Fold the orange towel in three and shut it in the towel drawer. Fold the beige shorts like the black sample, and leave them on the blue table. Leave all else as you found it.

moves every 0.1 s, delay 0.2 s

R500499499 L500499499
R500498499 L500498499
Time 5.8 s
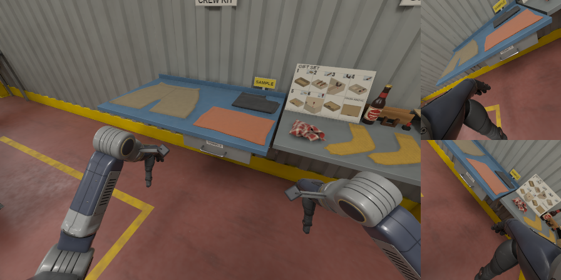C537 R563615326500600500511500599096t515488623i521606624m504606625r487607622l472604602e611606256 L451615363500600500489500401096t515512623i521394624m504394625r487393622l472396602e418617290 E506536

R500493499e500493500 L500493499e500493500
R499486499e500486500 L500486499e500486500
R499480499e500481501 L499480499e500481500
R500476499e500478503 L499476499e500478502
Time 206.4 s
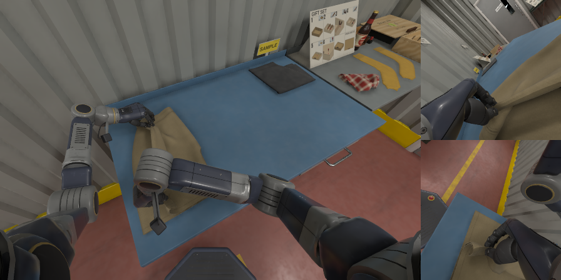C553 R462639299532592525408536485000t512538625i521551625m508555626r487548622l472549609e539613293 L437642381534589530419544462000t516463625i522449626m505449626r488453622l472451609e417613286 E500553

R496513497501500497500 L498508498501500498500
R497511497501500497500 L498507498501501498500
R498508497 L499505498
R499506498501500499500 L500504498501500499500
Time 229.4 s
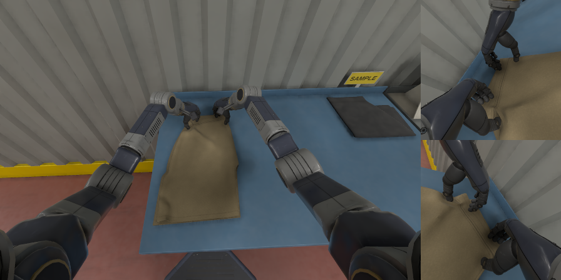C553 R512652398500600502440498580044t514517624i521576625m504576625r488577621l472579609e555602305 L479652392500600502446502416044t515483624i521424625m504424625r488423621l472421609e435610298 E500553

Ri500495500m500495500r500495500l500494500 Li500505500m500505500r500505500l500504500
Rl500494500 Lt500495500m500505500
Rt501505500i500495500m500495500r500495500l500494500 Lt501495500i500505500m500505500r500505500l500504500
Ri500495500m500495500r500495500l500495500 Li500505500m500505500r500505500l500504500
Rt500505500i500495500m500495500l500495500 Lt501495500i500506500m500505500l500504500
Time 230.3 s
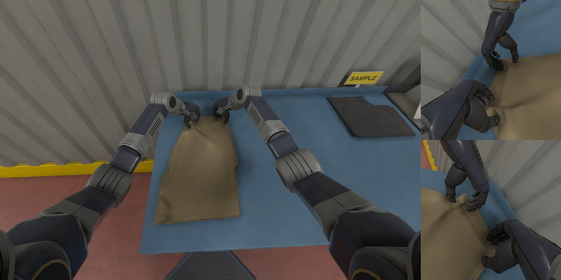C553 R512652398500600502440498580032t514521625i521569626m504566625r488566621l472566609e555602305 L480651392500600502446502416030t515477625i521431626m504433626r488433621l472431610e435609298 E500553

Rt501508499i499492499m500494500r500495500l501495500 Lt501494500i500510499m500507499r500505500l500506500
Rt500509500i499490499m500494500l501495500 Lt501493500i500504499m500507499l500506500
Rt500509499i500496498m500494499r500495500l500495500 Lt500493500m500506500r500505500l500506500
Rt500503499i500497499m500493499r500495500l500495500 Lt500492499m500506500r500505500l500506500
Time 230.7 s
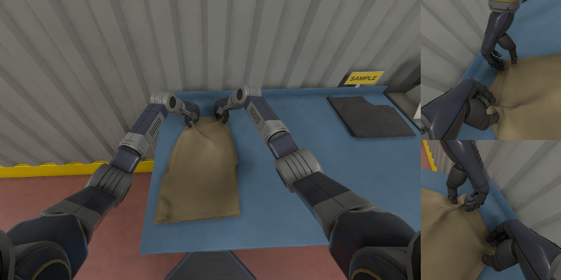C553 R512651398500600502440498580023t515525625i521564627m504561626r488560622l472559609e555602305 L480651392501600502446502416020t515472625i521437626m504439626r488439621l472438610e435609298 E500553

Rm500493499r500495500l500495500 Lt500491499m500506499r500505500l501506500
Rm500493499r500495500l500495500 Lt500491499m500507499r500505500l501506500
Rt501513497i499494498m500497498r500498500l500501500 Lm500507499r500505500l500506500
Rt502529491i499487495m501493496 Lt500497499m500506499r500505500
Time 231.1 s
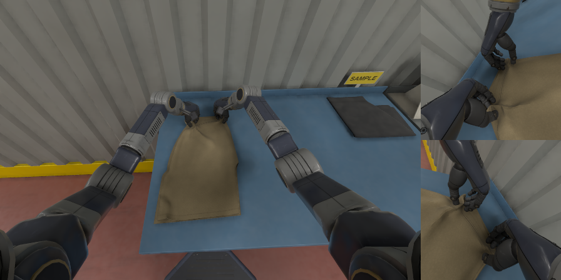C553 R512651398499600502440498580019t515526625i521562626m504557627r488555622l472553609e555602305 L480651392500600502446502416011t515466625i521437626m504444626r488444622l472446610e435609298 E500553

Rt504541483i499480492m501490494 Lt501489497i499506499m501504498r500502500l500498499
Rt504537481i499480491m501489494r500499500 Lt503474489i499514495m501508495l501497499
Rm501489494l500499500 Lt505461480i499521492m501511494
Ri498479491m500488494r500498500 Lt506462478i499520491m501513493
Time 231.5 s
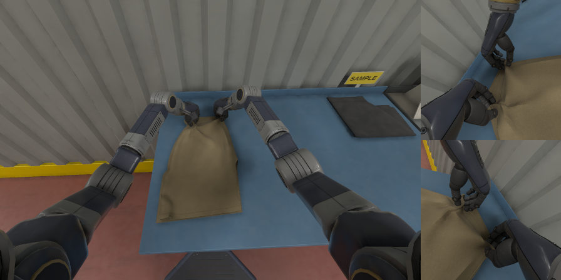C553 R512652398499600502439498580000t517541622i522558625m504555625r488553622l472555609e555602305 L480651392500600502446502416004t515462624i521440625m504446626r488449622l472449609e435609298 E500553

Rt503530483r500498500l500498500
Rm500487494 Lr500501500
Ri501477490r500498500l500498500
R503503500t505530483 Li503519492
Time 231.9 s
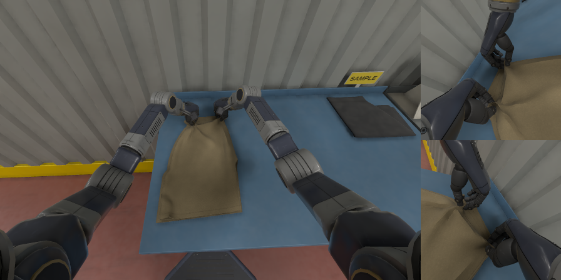C553 R512652398499600502439498580000t515543621i518559625m502555625r488551622l472553609e555603305 L480652392500600502446502416000t514457623i517442624m503446626r488449622l473447609e435610298 E500553

Rm503487494r500498500 L499503499
Ri499476490
R501504498t504531483l500499500 L500503498
Rm501487494
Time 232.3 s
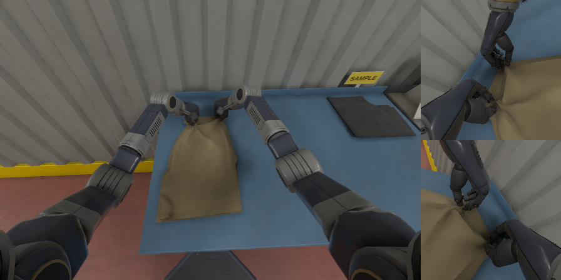C553 R512651399499600502440498580000t517543621i522558625m504554625r488550622l472552609e555602305 L480652392500600502446502416000t516457623i520442625m503446626r488449622l473447609e435609298 E500553

Rt503532482r500499500
R500504498i497476489l501499500
Rm498486493 L501503498
Rr500499499
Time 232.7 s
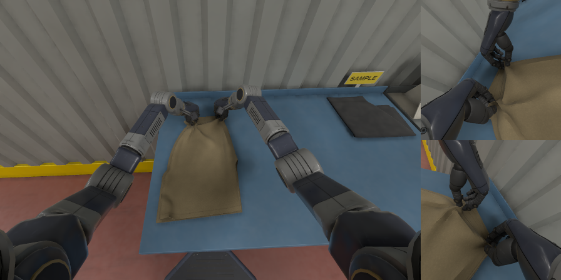C553 R512651399500600503440498580000t519543622i523558626m507554626r488549622l472551609e555602305 L480652392500600502446502416000t516457623i521442625m503446625r488450622l473447609e435609298 E500553

R500504497
Rt503533481i497475488r500499500l500499500
R501504498r500499500
hold
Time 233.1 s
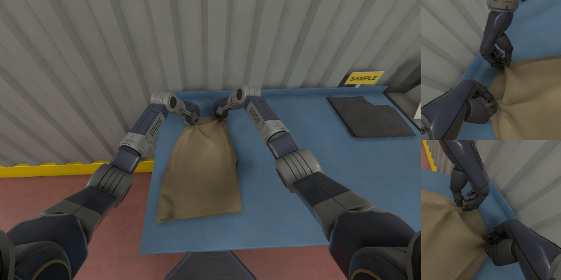C553 R512651398500600503440498580000t518543622i522558626m502551625r488548621l473550609e555602305 L480652391500600502446502416000t516457623i521442625m503446625r488450622l473447609e435609298 E500553

hold
Ri497474488
hold
hold
Rm504488494
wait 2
Rt501534480m497487493
hold
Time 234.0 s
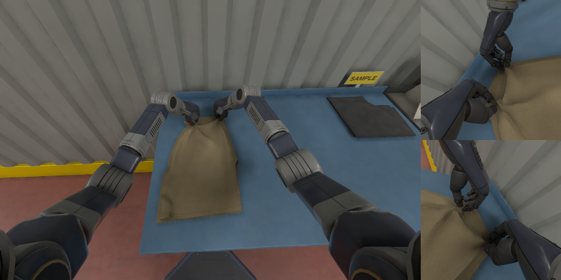C553 R512651399500600503440498580000t520543622i522558626m508552626r488547621l473549609e555602305 L480652391500600502446502416000t516457623i521442625m503446625r488450622l473447609e435609298 E500553

hold
R501502498 L501500499500500500500
R501500499500500500500 L501498500
R500496500501500500500 L500494501501500500500
R500492501 L500490502502500500500
R501489503502500500500 L500488504503500500500
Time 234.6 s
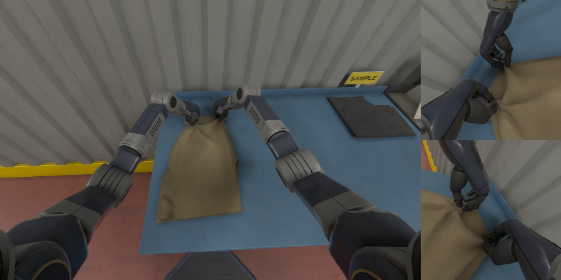C553 R512651398500600503440498580000t520543622i522558626m507551626r488547621l473549609e555602304 L480651391500600502446502416000t516457623i521442625m503447625r488450622l473447609e435609298 E500553

R500487504503500500500 L500487505503500500500
R500488504504500500500 L500488505503500500500
R500488505504500500500 L500489506504500500500
R500490506504500500500 L500490507504500501500
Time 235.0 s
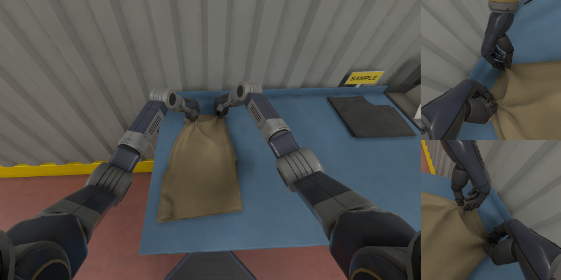C553 R512647400500600505440496580000t520543622i522558626m507551626r488547621l473549609e555602304 L480647393500600506446505416000t517457623i521442625m503447625r488450622l473447609e435609298 E500553

R500490506505500500500 L499490507504500501500
R500492505504500500500 L500492507504500500500
R500494505503500500500 L500494507504500500500
R500495504503500500500 L500496505
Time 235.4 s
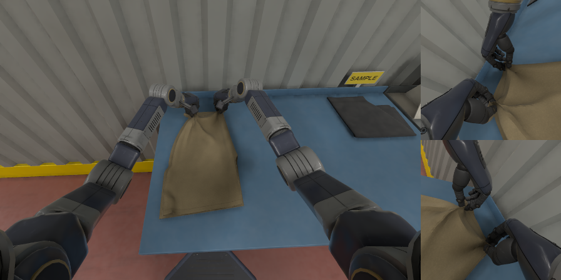C553 R512643403499599512439490579000t520543622i522559626m507551626r488547621l473549609e555601305 L480643397499599511446509417000t517457623i521442625m503447625r488450622l473447609e435607299 E500553

R500496503 L499497503502500500500
R500498501501501500500 L500498501
hold
hold
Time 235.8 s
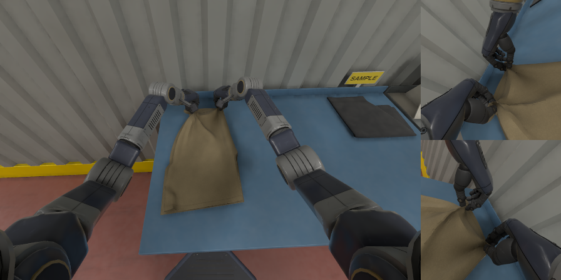C553 R512641405500599515439488579000t520543622i522559626m507551626r488547621l473549609e555600305 L480641400499599515446513417000t517457623i521442625m503447625r488450622l473447609e435606300 E500553

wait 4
Ll500501500
hold
hold
R500496497 L500497498
R500493496 L500494497
R501491495501499500500 L500492495501500500500
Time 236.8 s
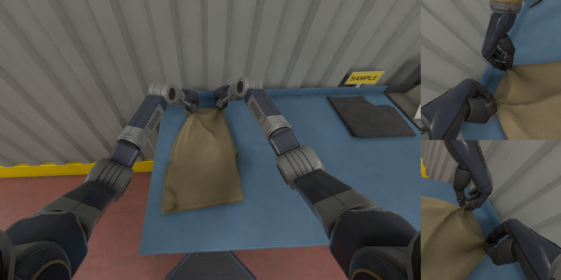C553 R511641405500599516440487579000t520543622i522559626m507551626r488547621l473549609e555600305 L480641400500599516446513417000t517457623i521442625m503447625r488450622l473448609e435607300 E500553

R501490494 L501490494
R501488493501500500500e507501498 L502488492501499500500
R502487491502500500500 L502486492501499500500
R502486490 L501485491502500500500
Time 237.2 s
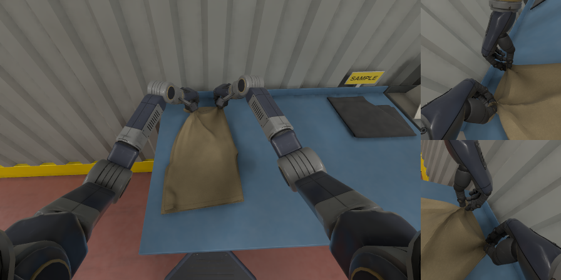C553 R512637404499599517439486578000t520543622i522559626m507551626r488547621l473549609e556602304 L480637398500599517446514417000t517457623i521442625m503447625r488450622l473448609e434607299 E500553

R502485489501499500500 L501485489502500500500
R501484488502499500500 L501485488502499500500
R502484487 L502484487e495501498
R502484487502500500500 L502483487501500500500
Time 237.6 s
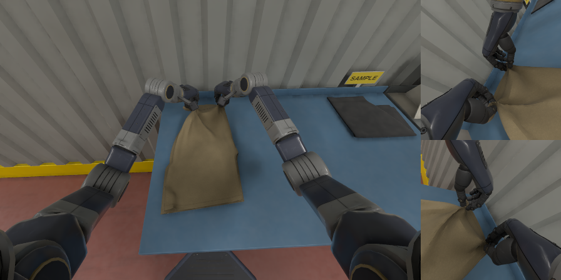C553 R512631400499598519439484577000t520543622i522559626m507551626r488547621l473549609e560604302 L480631394499598520447516417000t517457623i521442625m503447625r488450622l473448609e433609298 E500553

R502484486 L502484487502500500500
R502485485501499500500 L503486485502499500500
R502485485502499500500 L502486484
R503487485 L502486485501499500500
